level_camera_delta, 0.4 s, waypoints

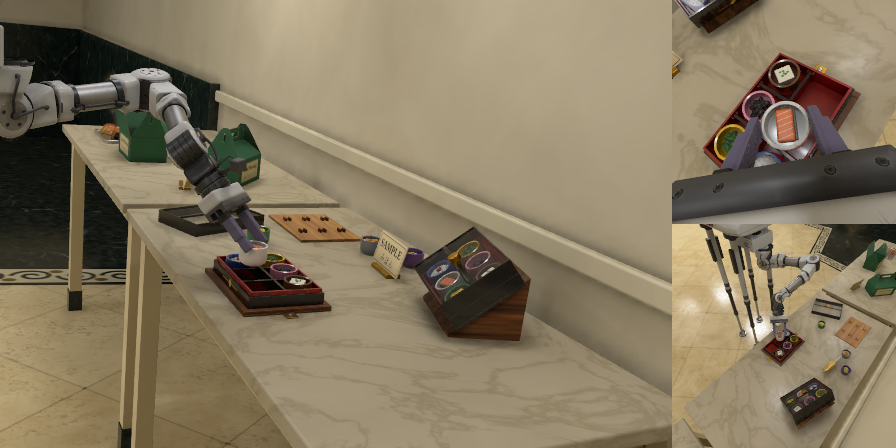R -115 439 1472, 67 71 -23, -33 0 -95, 55. Base. Camera 543, 3 25 97, 99 -11 0

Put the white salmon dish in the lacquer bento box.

R499502495499501499490 B500500500
